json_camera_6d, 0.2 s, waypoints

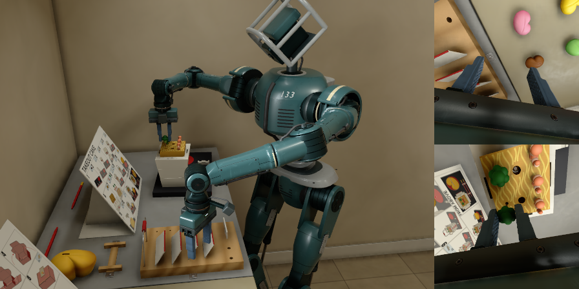R -210 -26 1664, 2 93 38, 100 -2 1, 26. L -48 277 1122, 2 92 39, -50 34 -80, 68. Base. Camera 836, -2 -92 -38
{"right": {"position": [-0.210, -0.026, 1.664], "rotation": [-0.014, -0.378, 0.926, 1.000, -0.024, 0.005], "gripper": 0.026}, "left": {"position": [-0.048, 0.277, 1.122], "rotation": [0.867, 0.179, -0.464, -0.497, 0.344, -0.796], "gripper": 0.068}, "base": [0.000, 0.000, 0.000]}

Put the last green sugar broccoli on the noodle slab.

{"right": {"position": [-0.210, -0.017, 1.666], "rotation": [-0.011, -0.380, 0.925, 1.000, -0.022, 0.003], "gripper": 0.024}, "left": {"position": [-0.048, 0.277, 1.122], "rotation": [0.867, 0.179, -0.464, -0.497, 0.344, -0.796], "gripper": 0.068}, "base": [0.000, 0.000, 0.000]}
